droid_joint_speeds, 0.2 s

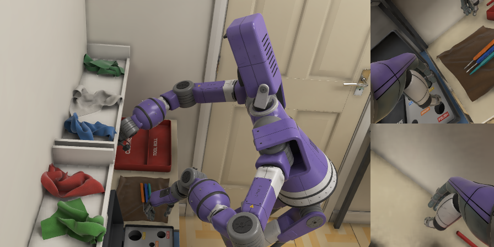R joints 99 24 -88 64 43 -46 53, 696 -108 48, 7 0 -100, 99 8 7, 23, tips 15 28 124, 21 66 125, 4 66 126, -13 66 121. L joints 92 69 -84 136 33 -69 72, 436 198 113, 0 0 -100, -100 7 0, 30, tips 16 -24 125, 21 -69 125, 4 -69 125, -13 -70 122. Torso joints 375. Base. Camera 472 1266 1305, -7 -80 -59, -100 1 9

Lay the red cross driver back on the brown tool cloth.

[0.05, 0.17, -0.07, -0.31, 0.36, 0.30, -0.35, 0.76, 0.000, 0.000, 0.000, 0.000, 0.000, 0.000, 0.000, 0.000, 0.000, 0.000, 0.000, 0.000, -0.01, 0.00, 0.00, -0.01, -0.01, 0.01, 0.00, 0.69, 0.000, 0.000, 0.000, 0.000, 0.000, 0.000, 0.000, 0.000, 0.000, 0.000, 0.000, 0.000, 0.002, 0.000, 0.000, 0.00]
